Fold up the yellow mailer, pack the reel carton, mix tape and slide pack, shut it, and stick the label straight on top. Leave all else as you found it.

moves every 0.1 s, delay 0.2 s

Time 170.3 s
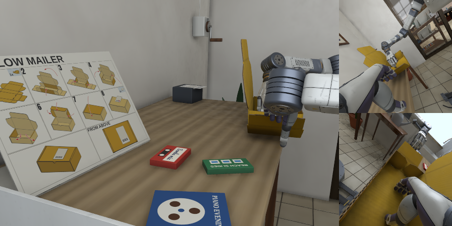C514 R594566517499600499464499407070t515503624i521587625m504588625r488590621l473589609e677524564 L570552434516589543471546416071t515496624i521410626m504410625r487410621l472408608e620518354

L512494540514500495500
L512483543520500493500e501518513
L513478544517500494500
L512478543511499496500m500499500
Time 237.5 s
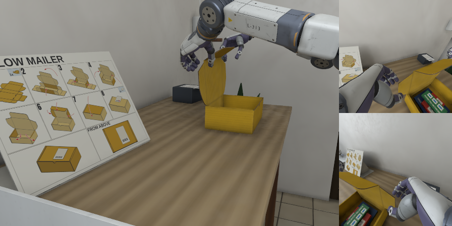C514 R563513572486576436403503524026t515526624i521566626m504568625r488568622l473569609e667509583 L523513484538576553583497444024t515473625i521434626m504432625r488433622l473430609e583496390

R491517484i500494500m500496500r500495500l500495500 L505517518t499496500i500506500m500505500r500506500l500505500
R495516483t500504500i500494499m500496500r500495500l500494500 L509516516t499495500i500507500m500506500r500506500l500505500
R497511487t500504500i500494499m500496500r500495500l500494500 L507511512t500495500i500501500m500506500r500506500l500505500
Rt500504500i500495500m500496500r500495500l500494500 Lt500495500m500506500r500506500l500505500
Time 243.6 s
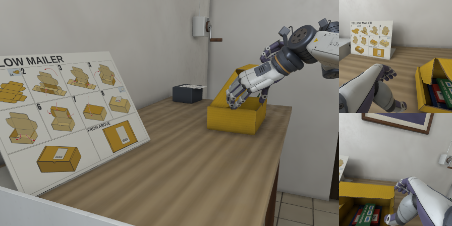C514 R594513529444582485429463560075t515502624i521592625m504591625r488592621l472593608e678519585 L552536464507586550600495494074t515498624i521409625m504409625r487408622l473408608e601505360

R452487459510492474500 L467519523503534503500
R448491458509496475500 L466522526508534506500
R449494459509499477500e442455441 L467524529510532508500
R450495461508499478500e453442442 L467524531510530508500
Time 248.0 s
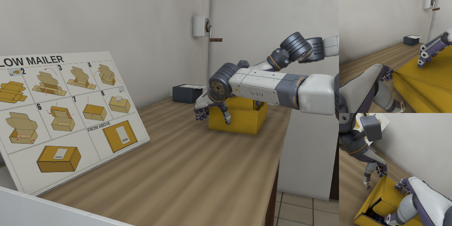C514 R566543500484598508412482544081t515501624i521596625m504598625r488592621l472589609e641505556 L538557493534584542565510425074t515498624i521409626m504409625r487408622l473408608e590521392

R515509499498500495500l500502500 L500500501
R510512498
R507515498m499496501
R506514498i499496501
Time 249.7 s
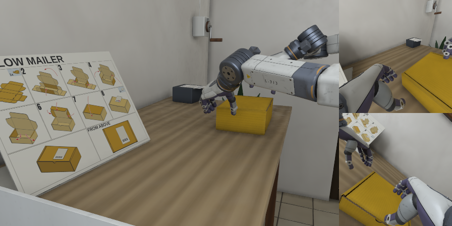C514 R584533524469595508410468530059t515501625i521574626m504575626r488572621l473573609e662502581 L542542479532584543568511428057t515489624i521415626m504419625r487418622l474418611e593515377

R519490566505490515500t500509500i500495500m500495500r500498500l500499500e587495539 L520488512495524517500t500496500i500504500m500505500r500505500l499492498
R506496569504493515500t500511500m500496501l500497500e576496525 L522491518494527519500t500496500i500504500m500505500r500505500
R488504567503496514500t500513499i500497500m500496500 L522492519494528519500t500496500i500504500m500505500r500505500
R472510563503499514500t500513500m500496500 L521492518494528520500t500496500i500505500m500505500r500505500
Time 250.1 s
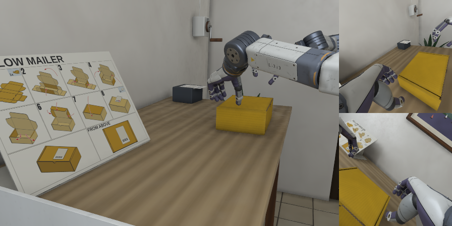C514 R589529550449586509416448516043t515513625i521570626m504573626r488571621l473572609e695500596 L549537482523593528540518410046t515484624i521420626m504426625r487424622l473411609e591512379

R462515558502501513500t500505499i500497499m500496499 L522493517494528520500t500496500i500505500m500505500r500506500
R459516556502502513500t500503500i501500500m500498500 L521493516494527520500t500496500i500506500m500505500r500506500
R458516556502503513500t500505499i500498499m500499499e489523493 L518493514495522515500t500496500i500506500m500505500r500506500
R459516556502503513500t501511498i500496499m500498499 L510496508497512508500t500496500i500507500m500505500r500506500
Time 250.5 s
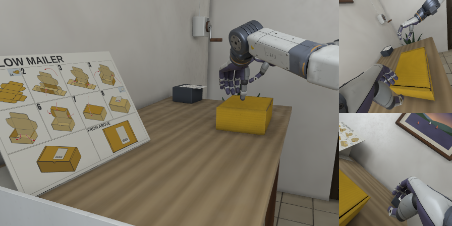C514 R577533571437577512425436514032t515522624i521568625m504569625r488570621l473572609e702506596 L556535487507598517504516401037t515480624i521425626m504431625r488431622l473410609e588510386

R457516556502503514500t500501500i499500500m500499500 Lt499496500i500507500m500505500r500506500
R457516555502503514500i500503501m500501501 Lt499496500i500507500m500505500r500506500
R465516544502504512500 Lt500496500i500507500m500505500r500506500
R479514526501504509500 Lt500496500i500507500m500505500r500506500
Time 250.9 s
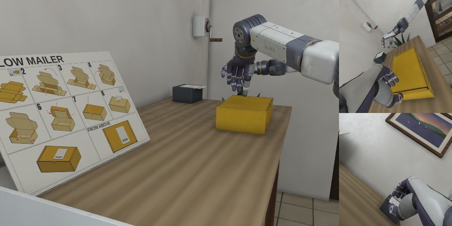C514 R561538593425564517438423514027t515526624i521567625m504568625r488570621l473572609e694519591 L558534489501599513492514401024t515475625i521434626m504438625r488438622l473410609e586510388

R489512510501504506500 Lt500495500i500507500m500505500r500506500
R493507503501504506500e491527479 Lt500495500i500507500m500505500r500506500
R494507502501503505500e491526478 Lt500495500i500507500m500506500r500506499
R492504501501502506500e488530471 Lt500495500i500507499m500506500
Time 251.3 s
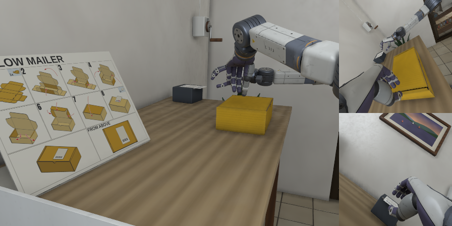C514 R555543601420556522446417515029t515525624i521569625m504569625r488570621l473572609e688534581 L558534489502599514492514401012t515470625i521443626m504444626r488445622l472410609e586510388

R491502501502502506500e483537458 Lt500495500r500502500
R493506504501504504500e479541448 Lt500495500
R494506508501505503500e471536437 Lt500495500
R496507509501504504500e463528429 Lt500495500
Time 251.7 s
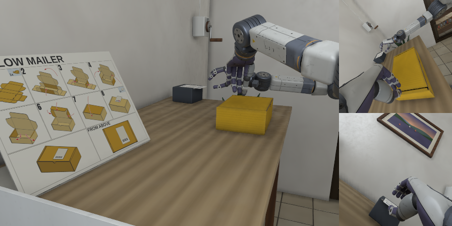C514 R552544602417550525452414515030t515525624i521569625m504569625r488570621l473572609e682546567 L558534489502599514492514401000t515464625i521449625m504450626r488449622l472410609e587510388

R497514507501504503500e460517430 L500500500t500495500
R498521504500503503500 Lt500497499i500502500
R497512504501504504500 Lt501492497i499505499m500502499
R497505504501503504500 Lt501487495i499508497m500503498
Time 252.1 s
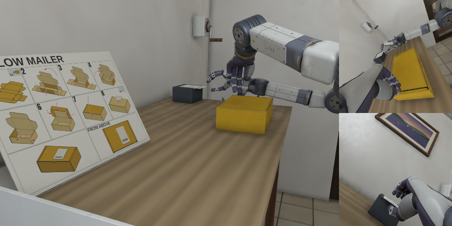C514 R550549604416547529456412516030t515525624i521569625m504569625r488570621l473572609e669554543 L558534489502599514492514401000t515460625i521448626m504450626r488449622l472410609e587510388

Lt501491497i499506498m500502499
Lt501497499i500503499m500500499
Lm501500500
hold
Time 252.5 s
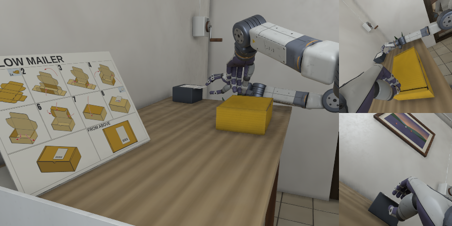C514 R550550605416543532460410516030t515525624i521569625m504569625r488570621l473572609e665553539 L558534489502599514492514401000t515458624i521449626m504451625r488449622l472410609e587510388

Li500502499
hold
R501499500 Lt500496499m499500500
Lt500496499
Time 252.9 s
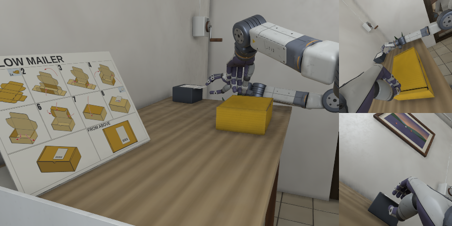C514 R550550605416543532460410516030t515525624i521569625m504569625r488570621l473572609e665553539 L558534489502599514492514401000t515460624i521451625m505450625r488449622l472410609e587510388

Lt500497499i500499500
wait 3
Lt501496498
R499500501t500504500i500495500m500495500r500496500l500495500
R494500504
R488500507t500504500i500494500m500495500r500496500l500495500
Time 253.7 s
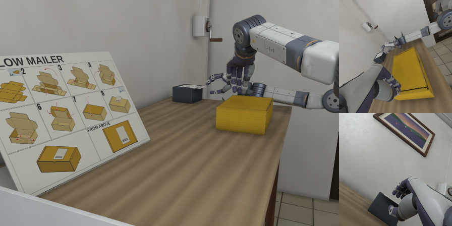C514 R550550606416543532460410516028t515525624i521568626m504568625r488569621l473571609e665553539 L558534489502599514492514401000t514461624i521452625m504450625r488449622l472410609e587510388

R485500509t500503500i500494500m500495500r500496500l500495500
R484500509t500503500i500494500m500495500r500496500l500495500
R485500509t500503500i500494500m500495500r500496500l500495500
R486499508t500503500i500494500m500495500r500496500l500495500
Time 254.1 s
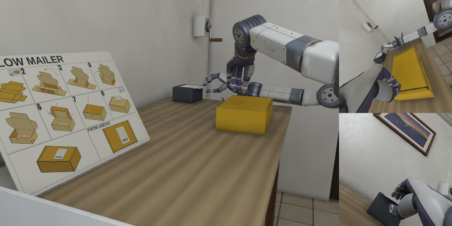C514 R545550609416543532460410516016t515530624i521560626m504561625r488564621l473564609e659547542 L558534489502599514492514401000t514461624i521452625m504450625r488449622l472410609e587510388

R491500505t500504500i500494500m500495500r500496500l500495500
Ri500494500m500494500r500496500l500495500
Rt500504500m500494499r500496500l500495500
Rt500504500i500497499r500496500l500495500
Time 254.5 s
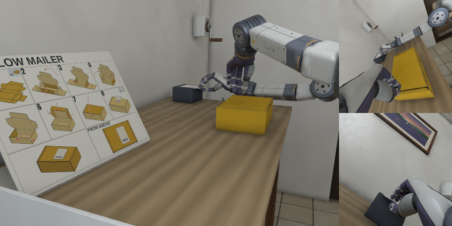C514 R541550611416543532460410516004t515535624i521553626m504554626r488558621l473557609e655541544 L558534489502599514492514401000t514461624i521452625m504450625r488449622l472410609e587510388

Rt500504500m500498500r500496500l500497500
Rt500503499i500495499m500499500r500490500l500495500
Rt500508497i499493498m500498499
Rt501513495i499490496m500496497r500494500
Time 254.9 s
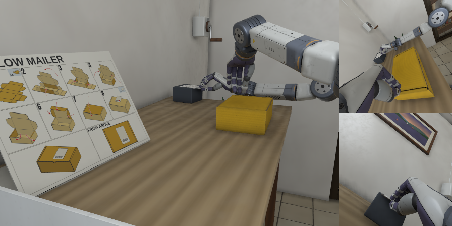C514 R541550611416543532460410516001t515536625i521552626m504552626r488553622l472552610e655542544 L558534489502599514492514401000t514461624i521452625m504450625r488449622l472410609e587510388

Rt501514495r500498499 Li501498500
Rt501514495i499491496m501496498r500497498
Rm501497499
Rr501497499 Lt500497499i500498500
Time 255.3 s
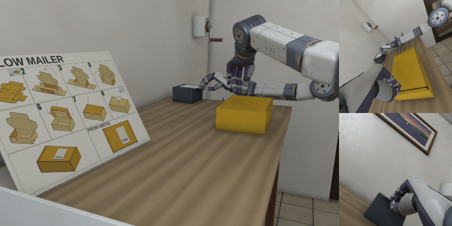C514 R541550611416543532460410516000t515537624i521550625m504551624r487549622l473549609e655541544 L558534489502599514492514401000t514461624i522452625m504450625r488449622l472410609e587510388

Re505503505 Li500498500
Re508504509 Li500498500
Re509504510
R501500500
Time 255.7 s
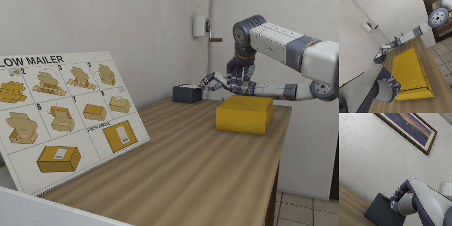C514 R541550611416543532460410516000t515538624i520550625m504551625r488549622l473549609e656542546 L558534489502599514492514401000t514461624i521452625m504450625r488449622l472410609e587510388

R500494500e507503507
R500486500
R501476501 Lt501496499
R501467501500500500500
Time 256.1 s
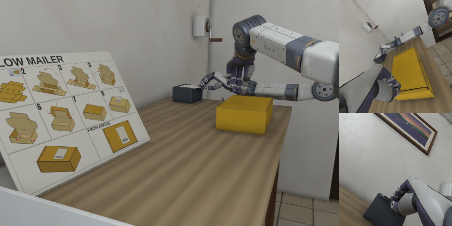C514 R541547611416544532459410516000t515539623i520550625m504550624r488548622l473549609e659543548 L558534489502599514492514401000t514461624i521452625m504450625r488449622l472410609e587510388

R501461500
R502462495
R511475476500499501500
R520490455500498503500t502510497i500491497m500497499
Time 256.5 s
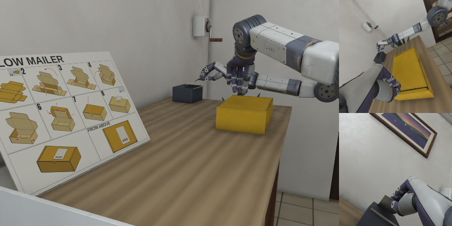C514 R541534611416544532459410516000t515539623i520550625m504551625r488546621l473549609e664543556 L558534489502599514492514401000t514461624i521452625m504450625r488449622l472410609e587510388

R525499442500497503500
R525498441500498504500
R525498441500498503500
R525499442500498503500e527521486
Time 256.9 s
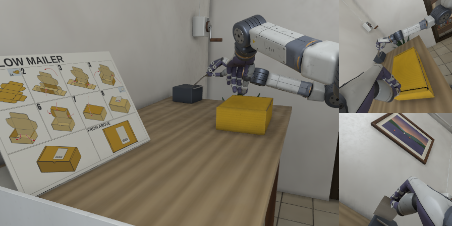C514 R549531591414541530462409515000t515539624i521549625m504551625r488546621l473549609e679551559 L558534489502599514492514401000t514461624i521452625m504450625r488449622l472410609e587510388

R525498443500497503500e525519484
R525498443500497504500e522520478
R525498443500498504500e520520474
R524498443500498504500
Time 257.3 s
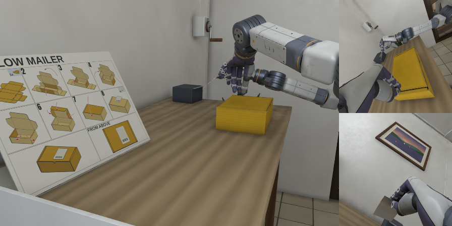C514 R559530568411537527466407514000t515539624i522549625m504551625r488546621l473549609e689559552 L558534489502599514492514401000t514461624i521452625m504450625r488449622l472410609e587510388

R525499442500498503500e518517471
R525499442500498503500e518514472
R525499443500498503500i499493498m500496498e517510480
R524498442500498503500e515507485
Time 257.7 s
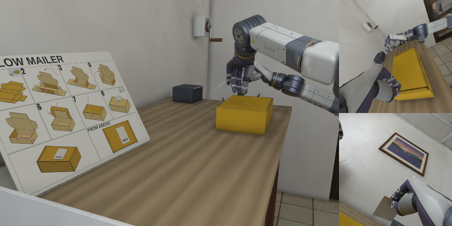C514 R568530545409533525469406513000t515539624i522549625m504551625r488546621l473549609e696566541 L558534489502599514492514401000t514461624i521452625m504450625r488449622l472410609e587510388

R524498442500497503500e512505491
R522499448500498503500e509503494
R515500467500498502500e505501498
R506500487500499501500e502500501
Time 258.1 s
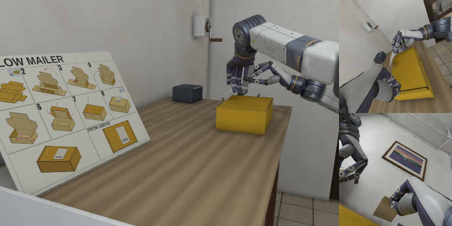C514 R578529520407529522473404513000t515538624i522549625m504551625r488546621l473549609e701568536 L558534489502599514492514401000t514461624i521452625m504450625r488449622l472410609e587510388

hold
hold
hold
hold
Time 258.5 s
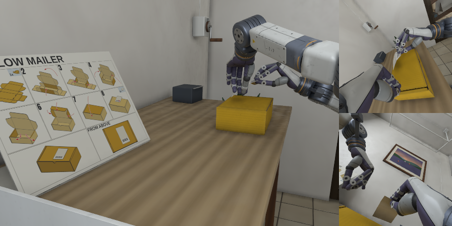C514 R579529519407529521474404512000t515538624i522549625m504551625r488546621l473549609e702568536 L558534489502599514492514401000t514461624i521451625m504450625r488449622l472410609e587510388

R501511498495502502500e503501497 L502502514500501500500
R503521496492503503500e505502497 L504504528499502500500
R506526495492502503500e508502497 L506505538499503500500
R508521496496501501500e510502499 L505505538499503500500
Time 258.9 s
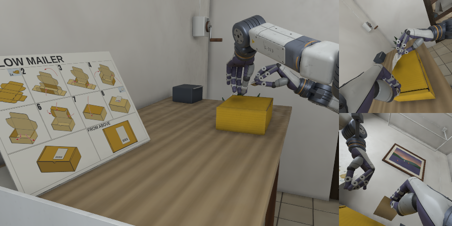C514 R580534518406527522477405519000t515538624i522549625m504551625r488546621l473549609e703569536 L559535496502599513490513401000t514461624i521451625m504450625r488449622l472410609e585510392

R508519496498501499500 L505505537499503501500
R508517496499500498500t502512496i499494498 L505505536499503501500
R506517497499500497500 L505504536
R505516498499500497500 L505505537499502500500
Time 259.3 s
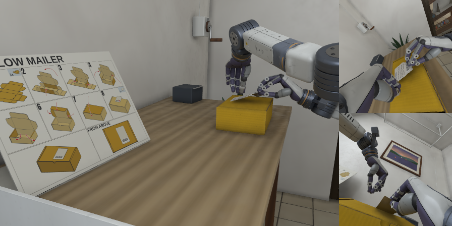C514 R583541516407529521476406522000t516539624i522549625m504551625r488546621l473549609e707569535 L561537510502599511486512402000t514461624i521451625m504450625r488449622l472410609e583510406

R503510499 L506505536499503500500e499496534
R501504500500500499500 L505505534e500495532
Rr500497498 L503508523500502501500
L501511510
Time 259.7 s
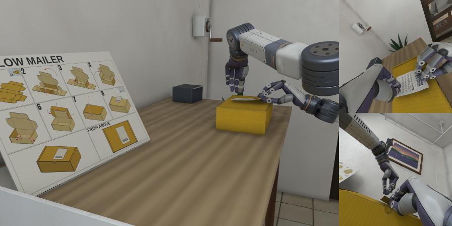C514 R584544516407531521474406523000t516539624i522549625m504550625r488548622l473549609e709570534 L564539524503599510483510402000t514461624i521451625m504450625r488449622l472410609e583509420

L500514501
L500515499
L500515499
L500513500
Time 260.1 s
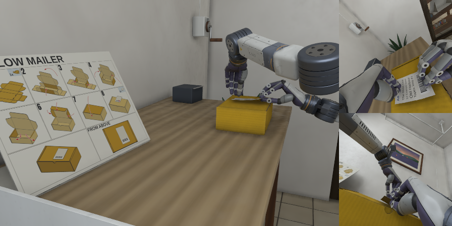C514 R584544516407531521474406523000t516539624i522550625m504550625r487548621l473549609e709569534 L564544525502599510482510402000t514461624i521451625m504450625r488449622l472410609e584511422

L499509500
L500504500t501491497i500501499m500502499
L500497500t501485494i500505497m501504498
L500491500t501485493i500505497
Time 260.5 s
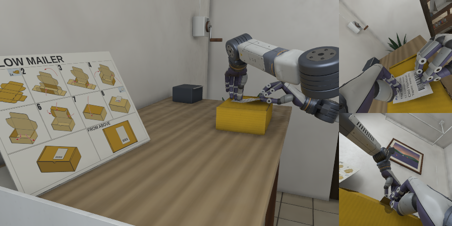C514 R584544516408531522474406523000t516538624i522549625m504551625r487548621l473549609e709569535 L564546525502599510482510402000t514460623i521451625m504451625r488449622l472410609e584513422

R500500500499500500500t501512496r501496498 L504489499t501489495i500502498m500502499
L509492496t501499499i500497500m500499500
L517497492t501500500i500496501
L520501490
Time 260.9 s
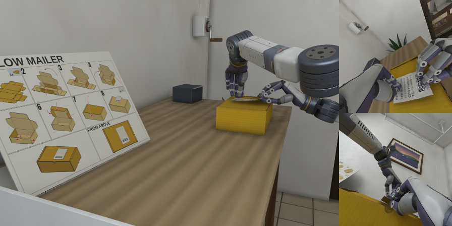C514 R584544516407531521474406523000t516538624i522549625m504550625r487547621l473549609e709570534 L566543524502599510482510402000t513459623i522452625m504451625r488449622l472410609e584512421

L516507493t500498499
L508511497t500498499m500501500
L503514499
L501513500
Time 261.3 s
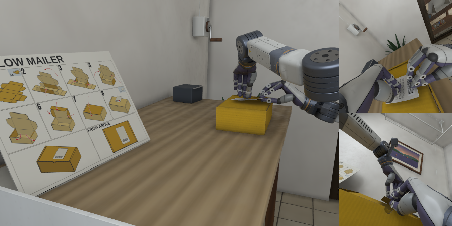C514 R584544516407531521474406523000t516538624i522549625m504550625r487547621l473549609e709570534 L572545522502599510482511402000t513460623i522451625m504450625r488449622l472410609e584514416

Rt500513495i499495498r502495498 L500511500t501492498i500501499m500502499
Ri499496499l501498499 Lt502487495i500504497m500503498
Ri499497499m500499499 Lt502485495i499505497m500504498
hold
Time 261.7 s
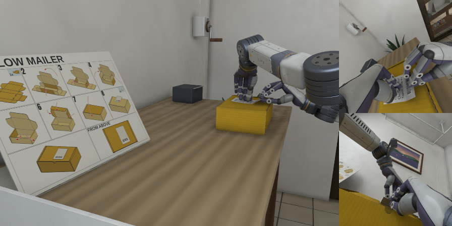C514 R584544516408532521473406523000t515537624i521548625m504549624r488549622l472551610e709569534 L572547521502599511482511402000t514459622i522452625m504451624r488449622l472410609e585515416

Ri500498499 Lt502487496m500503499
R500500501t500507498i500499500m500499500r500497499l501499500 Li499507498
R499498502t501500500i501500500m500499500r500499500l501500500
R498497502t500498500i500502501m500502500r500502500l500502500 Li498508497
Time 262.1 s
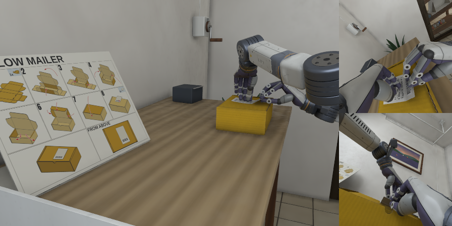C514 R584544516408532521473406523000t515536624i521547625m504549624r488549622l472551610e709569534 L572547521502599511482511402000t514456622i522450625m504451624r488449622l472410609e585515416

R497497502t500496500i500505501m500505500r501503499l500504500
R498497502t499491499i500515501m500511500r500515500l499515500 Lt503487496
R498497502t499477499i500526500m500522501r500525501l499522500
R498497502t499463497i500531500m500532501r500534500l501524501 Lt503487495i498509496
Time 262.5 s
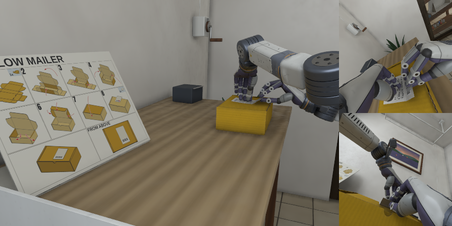C514 R583543516407531521474406523007t516531625i521552625m504554624r488554621l472557610e708569534 L572547521502599511482511402000t513456622i522450625m504451624r488449622l472410609e585515416

R498499501t499461496i499523500m500526501r500525500l500525499
R499503500t499462495i500517500m500517500r500514499l500517498
R499506500t499466493r500506499l501509498
R499507500t499468493l501503499 Li500510496
